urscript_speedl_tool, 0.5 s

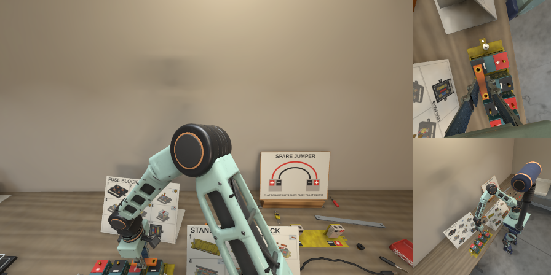R -246 671 273, 0 100 0, 0 0 -100, 19. Base. Camera 797, 0 44 90, 100 0 0

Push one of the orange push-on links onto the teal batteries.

speedl(in_tool([-0.002, -0.008, 0.020, 0.00, 0.00, 0.00]), a=5)
rq_move(239)
set_base([0.000, 0.000, 0.000])
